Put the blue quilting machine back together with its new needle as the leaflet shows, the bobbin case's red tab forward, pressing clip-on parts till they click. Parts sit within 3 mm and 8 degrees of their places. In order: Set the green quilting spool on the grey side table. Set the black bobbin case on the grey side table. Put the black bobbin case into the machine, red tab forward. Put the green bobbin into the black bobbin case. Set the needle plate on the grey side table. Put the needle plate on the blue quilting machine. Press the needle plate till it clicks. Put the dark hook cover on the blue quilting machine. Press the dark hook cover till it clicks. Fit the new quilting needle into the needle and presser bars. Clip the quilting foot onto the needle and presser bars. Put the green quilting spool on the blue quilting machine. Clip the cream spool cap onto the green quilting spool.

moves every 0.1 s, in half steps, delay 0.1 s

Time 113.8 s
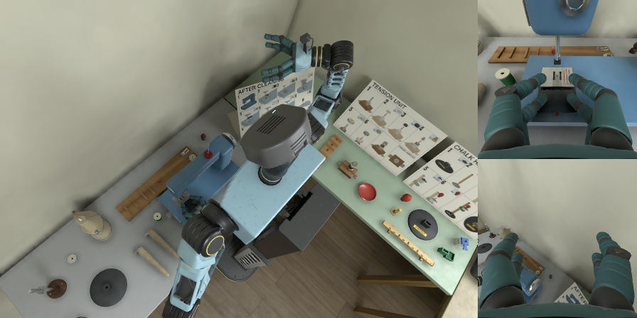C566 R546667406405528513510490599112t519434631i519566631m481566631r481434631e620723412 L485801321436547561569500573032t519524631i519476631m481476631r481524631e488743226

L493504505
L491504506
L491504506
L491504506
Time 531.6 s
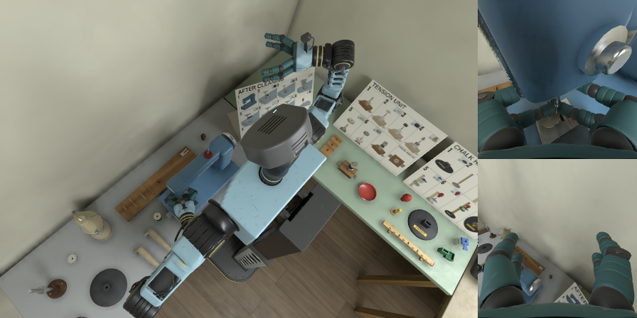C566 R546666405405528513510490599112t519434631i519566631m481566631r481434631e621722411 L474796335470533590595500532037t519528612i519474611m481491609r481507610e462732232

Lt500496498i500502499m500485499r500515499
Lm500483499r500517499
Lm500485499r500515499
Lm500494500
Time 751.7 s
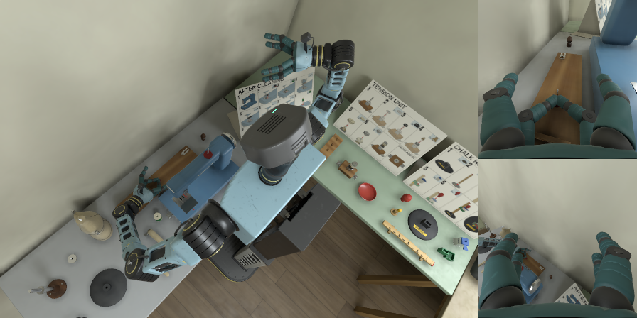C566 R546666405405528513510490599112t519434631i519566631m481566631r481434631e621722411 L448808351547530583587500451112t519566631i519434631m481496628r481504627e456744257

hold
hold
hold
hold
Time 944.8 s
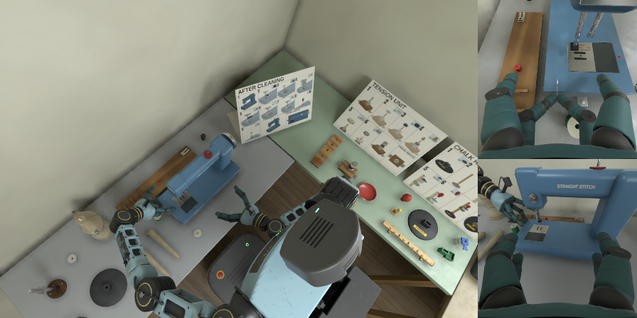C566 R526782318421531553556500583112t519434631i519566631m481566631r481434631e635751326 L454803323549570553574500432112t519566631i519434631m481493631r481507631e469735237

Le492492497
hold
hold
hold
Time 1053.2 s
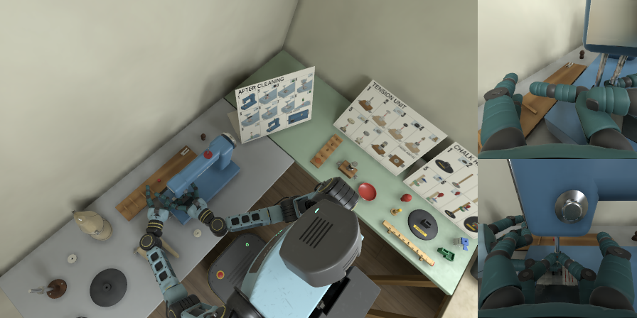C566 R476794329427521565567500575112t520435631i519566631m481507631r481492630e589763307 L457799332510517598599509489026t519476604i519434631m481434631r481577627e491757221

L497500497
L493498492
L491498489e487494495
L490498487
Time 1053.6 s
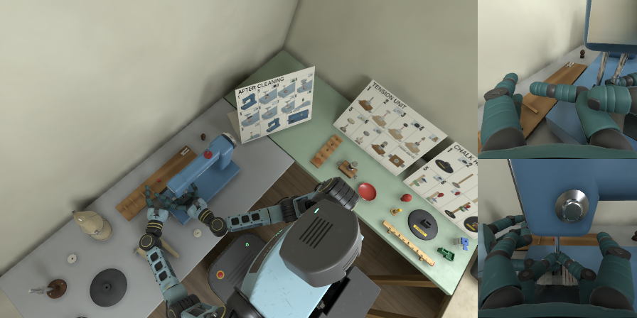C566 R476794329427521565567500575112t520434631i519566631m481507631r481492630e589763307 L456799332509517598599511489026t519476604i519434631m481434631r481577627e491757221

L494498490
L497498493
hold
hold
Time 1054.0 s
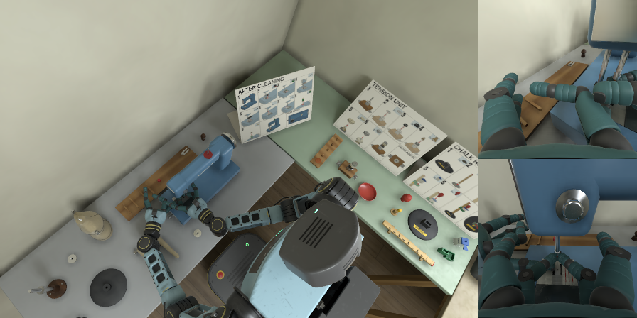C566 R476794329427521565566500575112t519434631i519566631m481507631r481492630e589763307 L454799330509517598599511489026t519476604i519434631m481434631r481577627e489756220

hold
hold
hold
hold
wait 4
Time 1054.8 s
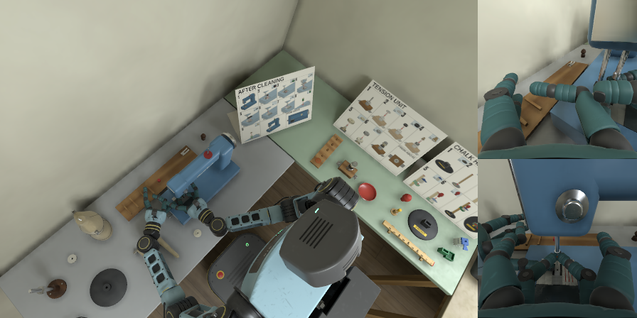C566 R476794329427521565566500575112t519434631i519566631m481507631r481492630e589763307 L455799330509517598599510489026t519476604i519434631m481434631r481577627e489756220

R501498502
hold
hold
hold
hold
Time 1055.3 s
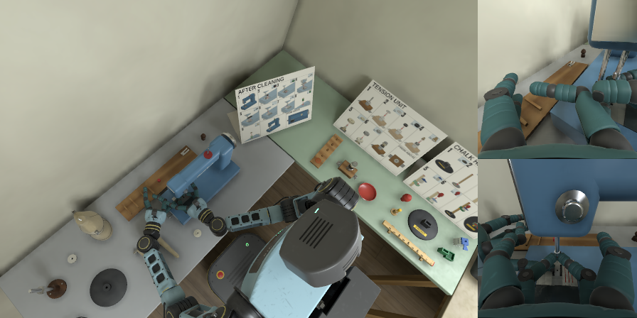C566 R476794329427521565566500575112t519434631i519566631m481507631r481492630e589763307 L454799330509518598599510489026t519476604i519434631m481434631r481577627e489756220

Rm500494497r500509496
hold
hold
hold
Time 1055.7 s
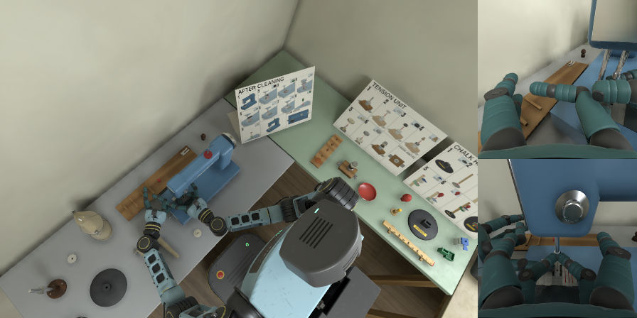C566 R476794329427521565566500575112t519434631i519566631m481507631r481493630e589763307 L454799330509518598599510489026t519476604i519434631m481434631r481577627e489756220

hold
hold
hold
hold
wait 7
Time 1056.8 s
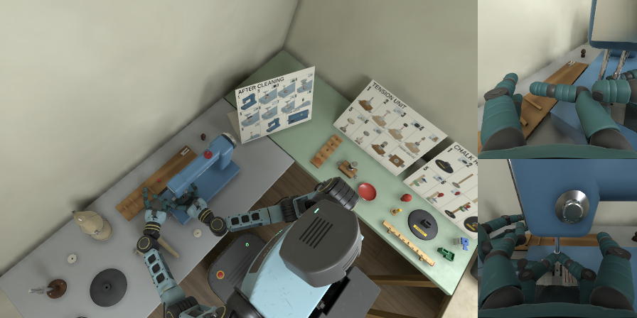C566 R476794329427521565566500575112t519434631i519566631m481507630r481494630e589763307 L454799330509518598599510489026t519476604i519434631m481434631r481577627e489756220

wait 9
R500500500
R500502500
hold
hold
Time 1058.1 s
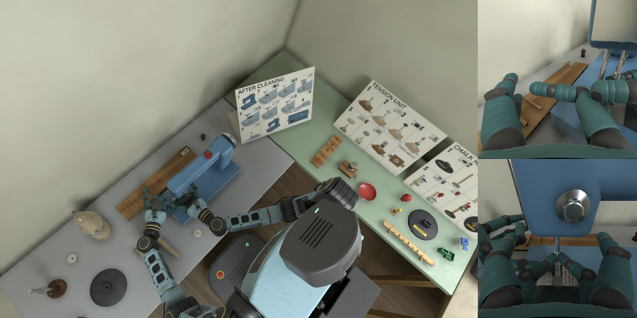C566 R476794329427521565566500575112t519434631i519566631m481507630r481494630e589763307 L454799330509518598599510489026t519476604i519434631m481434631r481577627e489756220

hold
hold
hold
hold
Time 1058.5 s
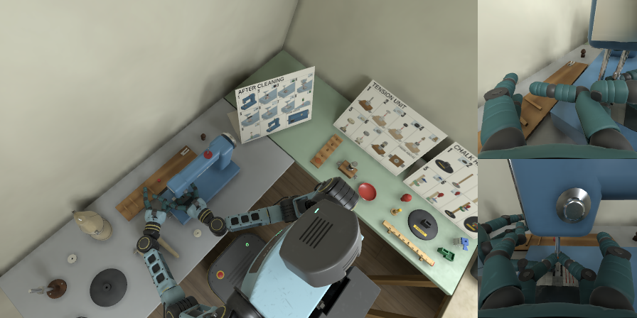C566 R475794329427521565566500575112t519434631i519566631m481507630r481495629e589763307 L454799330510517598599510489026t519476604i519434631m481434631r481577627e489756220

hold
hold
hold
L507498508499500498500
L512498514
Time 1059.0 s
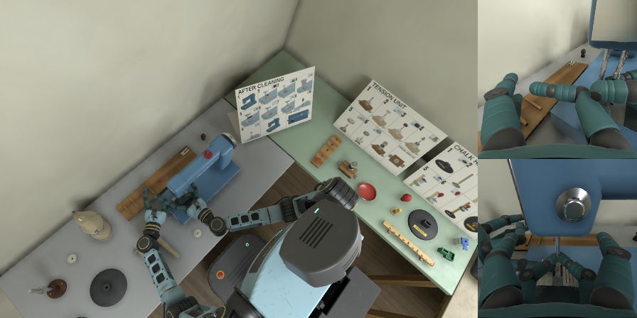C566 R475794330427521565566500575112t519434631i519566631m481506630r481495629e589763307 L454799330510517598599510489026t519476604i519434631m481434631r481577627e489756220

L516496517
L515496516499500498500
L515496509
hold
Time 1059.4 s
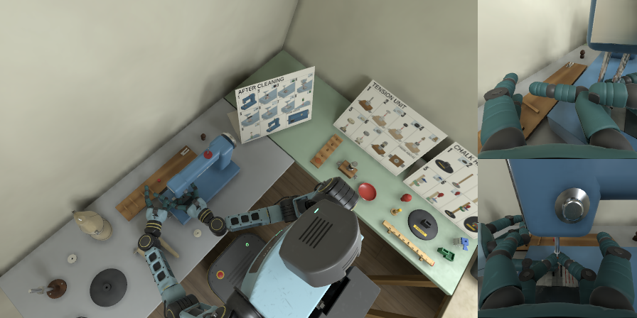C566 R475794330427521565566500575112t520438632i519566631m481506630r481495629e589763308 L456799332510517598599509488025t519475604i519434631m481434631r481577627e490757221

L510496503
hold
hold
hold
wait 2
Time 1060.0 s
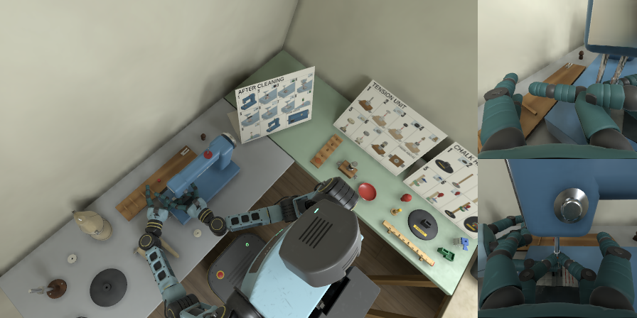C566 R476794330427520565566501575111t520439632i519566631m481506630r481495629e589763308 L457799332511517598599508488025t519475603i519434631m481434631r481577627e490757221

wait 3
L504500498498494496500
L503504497500492489500
L500508496501490487500
R502500499 L500510494500488485500
L498510494502488484500
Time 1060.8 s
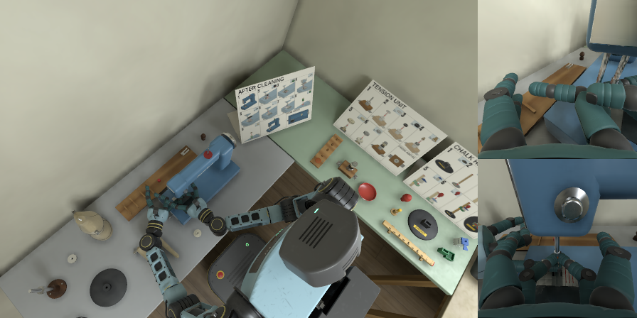C566 R476794330427521565566501575112t519437632i519566631m481506630r481495629e589763308 L457800332509516598599504490025t519475604i519434631m481434631r481577627e491757221

L497510493502488484500
hold
L500504496500494494500
hold
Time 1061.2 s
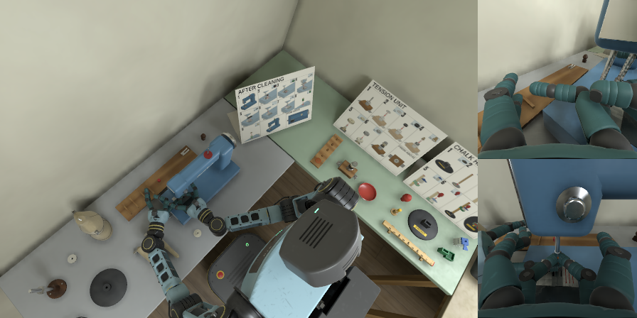C566 R475794330427521565566500575112t519435631i519566631m481506630r481495629e588763307 L456801331504514599600496496026t519476604i519434631m481434631r481577627e493758221

hold
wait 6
L503498501
L502498504
L504498505
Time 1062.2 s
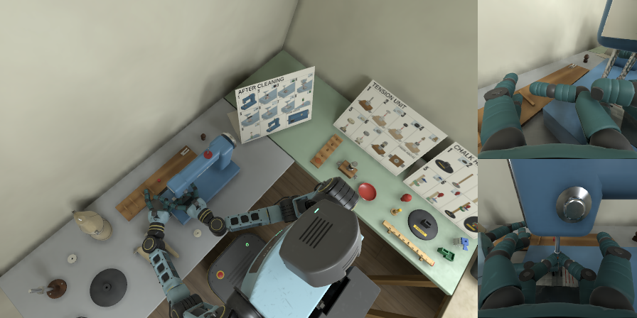C566 R475794330427521565566500575112t519434631i519566631m481506630r481495629e588763307 L456802331503514599600495497026t519476604i519434631m481434631r481577627e493758221

L507498506
hold
L505498502499500498500
L506498498
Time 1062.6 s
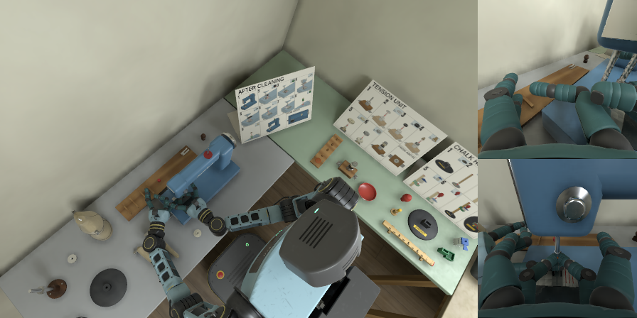C566 R475794330427521565566500575112t519434631i519566631m481506630r481495629e588763307 L456802332504514599600495497026t519476604i519434631m481434631r481577627e493758222

L507496495
hold
hold
hold
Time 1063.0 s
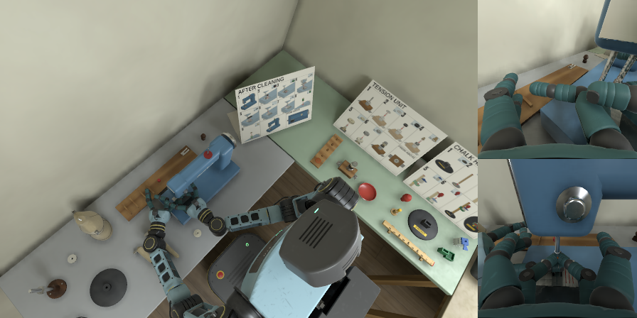C566 R475794330427521565566500575112t519434631i519566631m481506630r481495629e588763307 L457801331504515599600494497026t519476604i519434631m481434631r481577627e494758221

hold
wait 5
Rm500506501r500494501
Rm500505500r500495500
hold
